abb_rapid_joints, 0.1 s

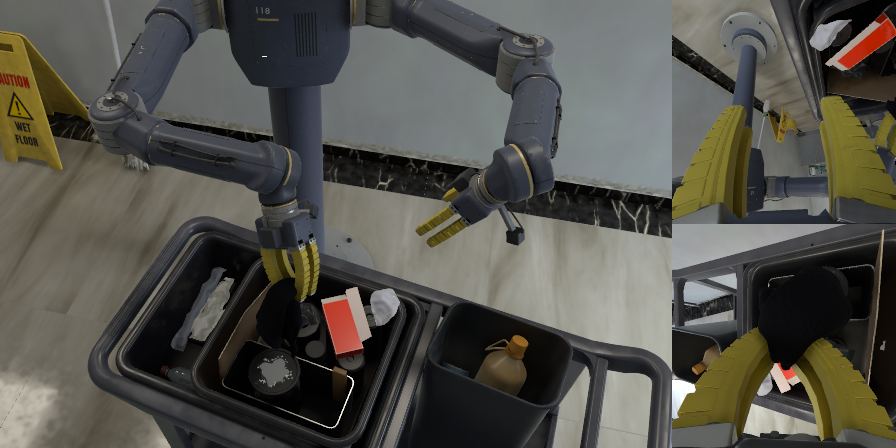R joints 91 15 -85 80 -143 86 -102, 784 15 1128, 57 15 -81, -43 -78 -45, 8. L joints 101 36 -94 57 -103 133 -151, 665 286 1188, -32 -39 -87, 78 -63 0, 78. Camera 1398 59 2085, -63 3 -78, 4 100 0
T_ROB_R: MoveAbsJ [91.4,14.6,-84.9,79.8,-143.0,86.4,-102.2], vmax, fine, tool0;
T_ROB_R: g_MoveTo 8.5;
T_ROB_L: MoveAbsJ [101.4,35.8,-93.8,57.0,-103.4,133.2,-150.8], vmax, fine, tool0;
T_ROB_L: g_MoveTo 78.5;

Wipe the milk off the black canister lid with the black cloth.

T_ROB_R: MoveAbsJ [87.9,14.7,-85.0,78.2,-144.7,83.4,-102.0], vmax, fine, tool0;
T_ROB_R: g_MoveTo 4.1;
T_ROB_L: g_MoveTo 78.1;
